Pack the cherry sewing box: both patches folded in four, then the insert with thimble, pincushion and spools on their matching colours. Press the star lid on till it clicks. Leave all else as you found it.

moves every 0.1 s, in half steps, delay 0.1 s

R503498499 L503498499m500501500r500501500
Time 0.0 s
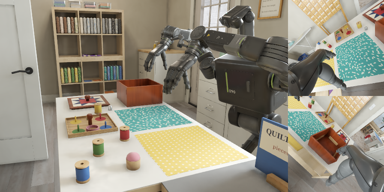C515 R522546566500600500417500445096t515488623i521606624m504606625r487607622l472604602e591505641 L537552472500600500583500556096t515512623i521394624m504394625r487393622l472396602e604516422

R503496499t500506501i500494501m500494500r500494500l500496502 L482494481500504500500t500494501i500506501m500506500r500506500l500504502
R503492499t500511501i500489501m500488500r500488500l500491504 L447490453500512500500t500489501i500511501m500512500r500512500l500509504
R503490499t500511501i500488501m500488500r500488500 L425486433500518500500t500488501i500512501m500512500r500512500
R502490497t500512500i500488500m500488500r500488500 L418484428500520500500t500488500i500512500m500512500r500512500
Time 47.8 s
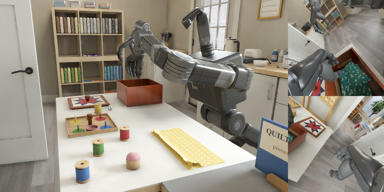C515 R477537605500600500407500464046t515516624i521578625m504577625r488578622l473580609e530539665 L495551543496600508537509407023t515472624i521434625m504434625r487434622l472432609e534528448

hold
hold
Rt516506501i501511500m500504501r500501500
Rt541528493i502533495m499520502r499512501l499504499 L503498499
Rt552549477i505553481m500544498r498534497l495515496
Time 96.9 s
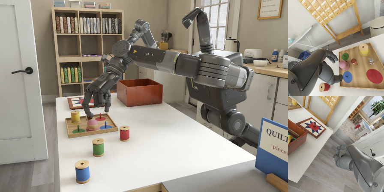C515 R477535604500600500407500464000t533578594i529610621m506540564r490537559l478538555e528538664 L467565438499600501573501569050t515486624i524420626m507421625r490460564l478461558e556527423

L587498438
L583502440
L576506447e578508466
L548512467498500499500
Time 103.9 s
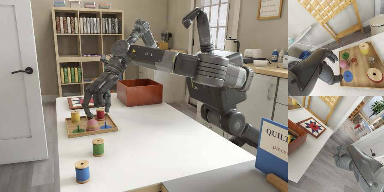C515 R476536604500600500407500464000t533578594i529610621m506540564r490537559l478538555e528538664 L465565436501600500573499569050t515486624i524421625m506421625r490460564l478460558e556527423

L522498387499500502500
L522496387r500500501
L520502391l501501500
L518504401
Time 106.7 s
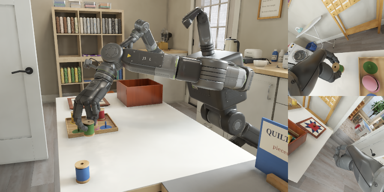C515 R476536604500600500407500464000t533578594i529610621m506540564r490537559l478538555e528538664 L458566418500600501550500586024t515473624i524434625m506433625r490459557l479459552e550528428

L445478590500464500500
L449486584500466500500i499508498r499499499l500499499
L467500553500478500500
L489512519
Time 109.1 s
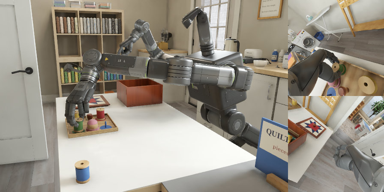C515 R476536604500600500407500464000t533578594i529610621m506540564r490537559l478538555e528538664 L447574435499600499529501596024t515473624i524434625m506433625r490458556l478458551e534531448

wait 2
Lt501491498i499504499m500505498
L503496499t499500500i500501500m500501500
Lt500501500i500499500m500499500
L503492499t500501500i500498500m500498500
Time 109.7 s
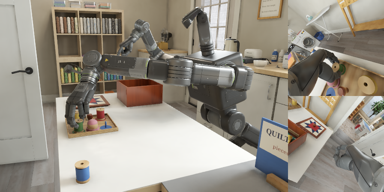C515 R476536604500600500407500464000t533578594i529610621m506540564r490537559l478538555e528538664 L447574435499600499529501596026t515474624i524434625m506432625r490458556l478458551e534532448

L503484499t500501500i500497500m500498500
L505472496t500502500i500497500m500497500
L517458475500506500500t500508500i500491500m500492500r500500503l500502503e517474482
L532450452500516500500t501510500i500490500m500491500r500501504l500501503
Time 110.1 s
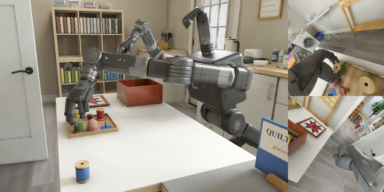C515 R476536604500600500407500464000t533578594i529610621m506540564r490537559l478538555e528538664 L447571435499600499529501596031t514476624i524431625m506430626r490458556l478458551e534530448

L546456427500522500500r500502507l501502506
L554468416500528500500l501501504
L557474408501530498500r500500504l500500503
L555476410501530498500r500500502l500500502
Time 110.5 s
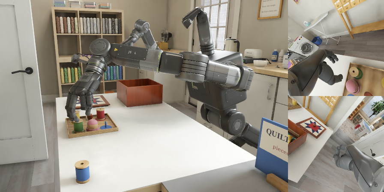C515 R477535604500600500407500464000t533578594i529610621m506540564r490537559l478538555e528538664 L455562421499600498543502590049t515485624i524421625m506421626r490460563l478460556e545526434

L555476410500530500500r500500502e572498440
L557476411500530500500r500500502e569500447
L558476409500528500500l501500501e560504456
L555476410500528500500e555508465
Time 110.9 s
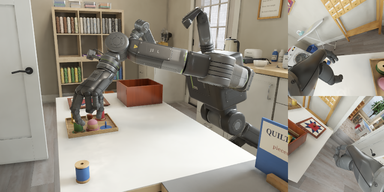C515 R477536604500600500407500464000t533578594i529610621m506540564r490537559l478538555e528538664 L467558402499600499562501578050t515486624i524421625m506421626r490460565l478460558e561526420

L555474410500528500500e552504472
L557476408501530498500l500501501e538504479
L557476408501530498500e531500487
L557478408500530500500
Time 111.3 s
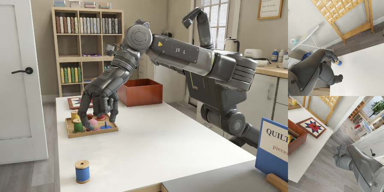C515 R477535604500600500407500464000t533578594i529610621m506540564r490537559l478538555e528538664 L478553383500600499577501564050t515486624i524421625m506421626r490460566l479461559e572527414

L555476410500528500500
L552476415500528500500
L540486436500522500500
L529494457498516499500
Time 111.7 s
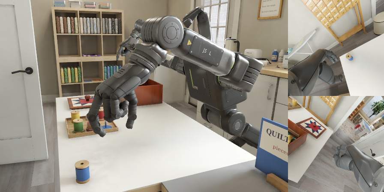C515 R477535604500600500407500464000t533578594i529610621m506540564r490537559l478538555e528538664 L490548364500600501589500546050t515486624i524421625m506421626r490460566l478461560e573526414

L522496467498512499500
L522498471498510499500
L516500484
hold
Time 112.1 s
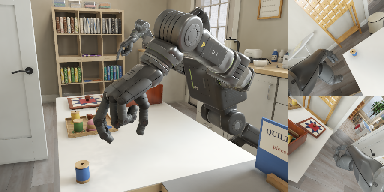C515 R477535604500600501407500464000t533578594i529610621m506540564r490537559l478538555e528538664 L495548356500600500593500537050t515486624i524421625m506421626r490460566l478461560e564522419

hold
hold
hold
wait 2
L501498503
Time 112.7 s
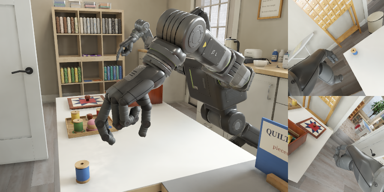C515 R477535604500600500407500464000t533578594i529610621m506540564r490537559l478538555e528538664 L496548355500600500593500536050t515486624i524421625m506421626r490460566l478461560e563521420

hold
hold
hold
B500501496
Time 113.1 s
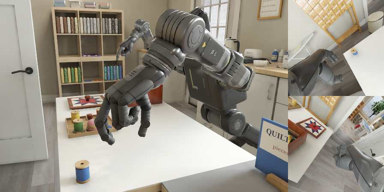C515 R477535604500600500407500464000t533578594i529610621m506540564r490537559l478538555e528538664 L495548355501600500593500537050t515486624i524421625m506421626r490460566l478461560e562521421

B499506483
B498513465
B498517453
B498518452
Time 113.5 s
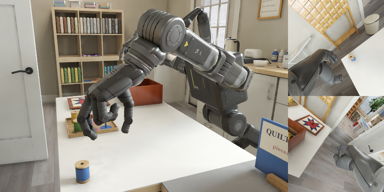C515 R483536610500600500404500471000t533578594i529610621m506540564r490537559l478538555e536538666 L483548360500600500596500530050t515486624i524421625m506421626r490460566l478461560e557521421

B498514461
B499508477
hold
hold
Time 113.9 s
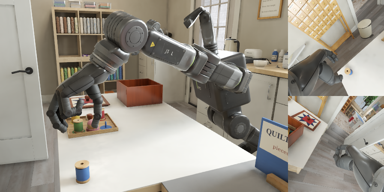C515 R492535616500600501402500480000t533578595i529610621m506540564r490537559l478538555e553538668 L468548368501600500598500520050t515486624i524421625m506421626r490460566l479461560e546521422

hold
hold
hold
hold
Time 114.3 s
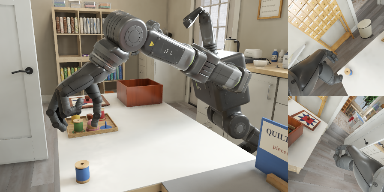C515 R492535617500600500402500480000t533578594i529610621m506540564r490537559l478538555e553538668 L468548368501600500598500520050t515486624i524421625m506421626r490460566l479461560e545521422

hold
L502500501
L502514501500496500500e529526467
L503530502500494500500
L506540499500492500500
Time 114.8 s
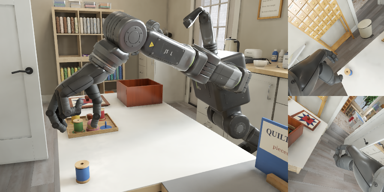C515 R492536617500600500402500480000t533578594i529610621m506540564r490537559l478538555e553538668 L468549369500600500598500521050t515486624i524421625m506421626r490460566l479461560e548523419

L504540501502492501500
L503546502502490501500
L503560502501488503500
L502558501499490502500
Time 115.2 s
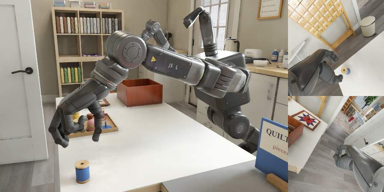C515 R492535617500600500402500480000t533578594i529610621m506540564r490537559l478538555e553538668 L468559368501600500596499528050t515486624i524421625m506421626r490460566l479461560e556531411

L502538501
L502514501
L502502501
hold
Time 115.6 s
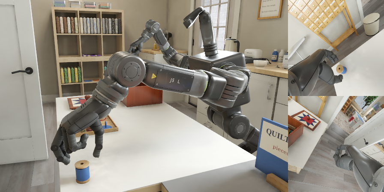C515 R492535616500600501402500480000t533578594i529610621m506540564r490537559l478538555e553538668 L468568368500600500595500532050t515486624i524421625m506421626r490460566l479461560e560536408

hold
hold
L503524499502498501500t500495500i500505500m500505500
L502548497t500489500i500511500m500511499
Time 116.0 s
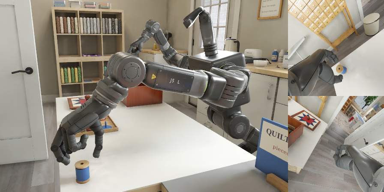C515 R492535617500600500402500480000t533578594i529610621m506540564r490537559l478538555e553538668 L468569368500600500595500532048t515485624i524422625m506422626r490460566l479461560e560537408

L502540497t500488500i500512500m500512500
Lt500490500i500510500m500511500
L503498502500500500500t500496500i500505500m500505500
Lt500499500i499501500m500501499
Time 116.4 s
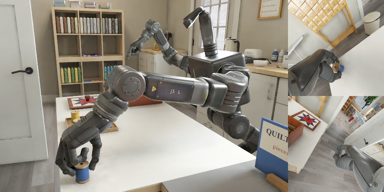C515 R492535616500600501402500480000t533578594i529610621m506540564r490537559l478538555e553538668 L468575368500600500595500533027t515475624i524434626m506433626r490460566l479461560e561540407

Lt501490498i499503499m500504498r500500498l501499498
Lt501483495i499507498m500507497r500500497
Lt501481494i499508497m500508496r500500497l501500497
Lt501481494i499511497m500511496r500500497l501500497
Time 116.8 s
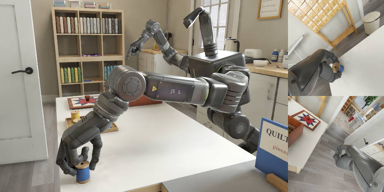C515 R492535617500600501402500480000t533578594i529610621m506540564r490537559l478538555e553538668 L468575368500600500595500533025t515474624i524434625m506433625r490460564l479460558e561540407

Lr500500497
L502492504500502500500r500500497l500500498
L502476523500510500500r500500497l500500498
L501458549500518500500
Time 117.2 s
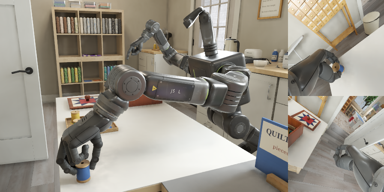C515 R492535616500600501402500480000t533578594i529610621m506540564r490537559l478538555e553538668 L468574369500600500595500531024t515474624i524435625m507434625r490460561l479461555e561540407

L503462572500528500500t502481495r500499497l500499498e520488492
L504478587500534500500e519492489
L504486594500538500500
L503488596502538501500r500499498l500499499
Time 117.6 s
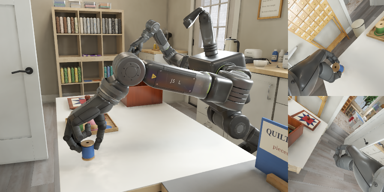C515 R492535617500600501402500480000t533578594i529610621m506540564r490537559l478538555e553538668 L469568387500600500600500507024t515474624i524435625m507434625r490459558l479460552e566538405

L503488593502538501500
L503490593501538498500
L503488596501538498500i498509498r500498499l500499499
L503488596502538501500e488498504
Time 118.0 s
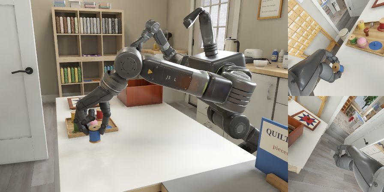C515 R492535617500600501402500480000t533578594i529610621m506540564r490537559l478538555e553538668 L469566404500600500599500483024t515474624i524435625m507434625r490458556l478459552e567539405

L504488594502538501500e487496506
L503488593500536500500e482496509
L503488593500536500500e475498512
L503488593503536499500e471500514
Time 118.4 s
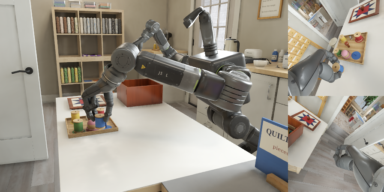C515 R492535617500600501402500480000t533578594i529610621m506540564r490537559l478538555e553538668 L469564424500600499590500457025t515474624i524435626m507434625r490457556l478458551e564539406

L504492592503538499500e470500516
L503496586500536500500
L504504555500522500500
L504512519
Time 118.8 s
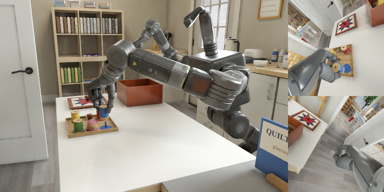C515 R492535617500600500402500480000t533578594i529610621m506540564r490537559l478538555e553538668 L469563443500600500576500435025t515474624i524435626m507434625r490457556l478458551e558538409

L502510501
hold
hold
hold
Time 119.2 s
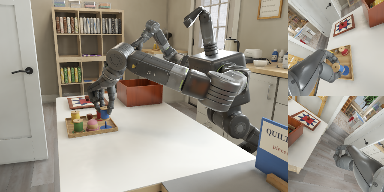C515 R492535617500600500402500480000t533578594i529610621m506540564r490537559l478538555e553538668 L469565444500600500576500435025t515474624i524435626m507434625r490457556l478458551e558539409

L503504499502500497500
L503514499503500495500
L503522499t503480494i498509497m499510497
L503528499
L503530499
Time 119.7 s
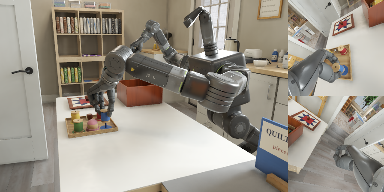C515 R492536617500600500402500480000t533578594i529610621m506540564r490537559l478538555e553538668 L469568444503600502576499434025t515474624i524435626m507434625r490457556l478458551e557541409

L503530499
L501518498
hold
hold
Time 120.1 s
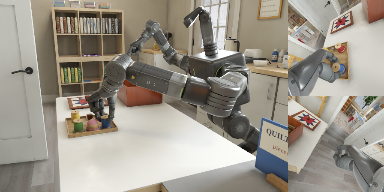C515 R492535617500600500402500480000t533578594i529610621m506540564r490537559l478538555e553538668 L469574444502600502576500434024t516474624i523435625m506434625r490457556l478458551e558543409

hold
Lt500490498i500505499m500505499
L503498499t499500500i500500501m500501500
Lt500501500i500499500m500499500
L501496498t500501500i499498500m500498500
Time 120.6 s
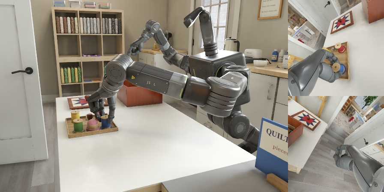C515 R492536617500600500402500480000t533578594i529610621m506540564r490537559l478538555e553538668 L469574444502600502576499434026t516475624i524434626m506434626r490457556l478458551e558543409

L501486498t500501500i500498500m500498500
L501476498t500502500i500497500m500497500
L496462502500490500500t500505500i500493500m500494500r500502504l500502503
L491456506500480500500t499504500i500494499l500501503
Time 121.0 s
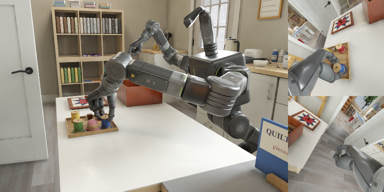C515 R492535617500600500402500480000t533578594i529610621m506540564r490537559l478538555e553538668 L469572443502600502576499435031t516477624i524432626m506431626r490457556l478458551e558543409

L484464509499472502500t499502500r500502507l501502505e495476504
L482480509499466502500r500500504l501500503e495480504
L482490509500464500500r500500504l500500503e495486504
L482492509500464500500l500500502
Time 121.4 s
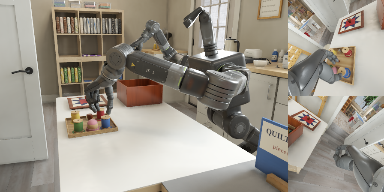C515 R492535617500600500402500480000t533578594i529610621m506540564r490537559l478538555e553538668 L465565445502600502588499453040t515480624i524426625m506426626r490459563l479460556e556537410

L480496508499464502500r499500502
L480494508499466502500l500500501
L482496509497464501500r500501501l500500501
L482496509497464501500r500501501
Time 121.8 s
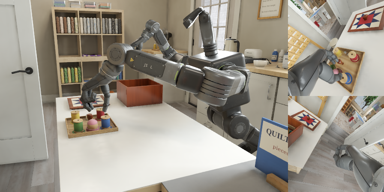C515 R492535617500600500402500480000t533578594i529610621m506540564r490537559l478538555e553538668 L461564447501600502597499475040t515480624i524426625m506426626r490459565l478460558e554536411

L482500509499466502500
L480500508499466502500r500500501l501501501
L482500509499464502500
L483504508499466502500e477486521
